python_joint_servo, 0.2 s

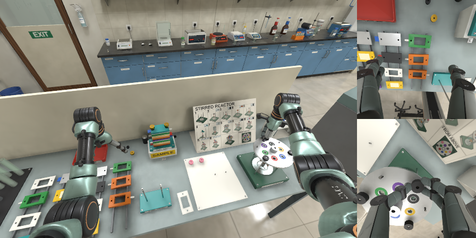R joints 39 40 54 30 -99 21, 540 -582 192, 0 0 -100, 72 -69 0, 16, tips 0 -17 145, 12 17 146, -12 16 146. L joints 39 -2 73 -2 -112 91, 603 217 203, 0 0 -100, 0 -100 0, 126, tips 0 75 145, 12 -74 147, -12 -74 147. Torso joints 813. Base. Head -12 42. Camera 138 -21 795, 72 -16 -68, -21 -98 0
right.servo_j([0.687, 0.697, 0.937, 0.526, -1.724, 0.370])
right.gripper.move(0.016)
right.move_thumb(0.000, -0.017, 0.145)
right.move_index(0.012, 0.017, 0.146)
right.move_middle(-0.012, 0.016, 0.146)
left.servo_j([0.681, -0.041, 1.282, -0.032, -1.955, 1.584])
left.gripper.move(0.126)
left.move_thumb(0.000, 0.075, 0.145)
left.move_index(0.012, -0.074, 0.147)
left.move_middle(-0.012, -0.074, 0.147)
torso.move(0.813)
base.move(0.000, 0.000, 0.000)
head.move(-0.216, 0.737)

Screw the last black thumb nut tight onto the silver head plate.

right.servo_j([0.687, 0.698, 0.941, 0.535, -1.729, 0.878])
right.gripper.move(0.002)
right.move_thumb(0.000, -0.005, 0.140)
right.move_index(0.012, 0.002, 0.140)
right.move_middle(-0.012, 0.007, 0.143)
left.servo_j([0.679, -0.039, 1.284, -0.029, -1.956, 1.584])
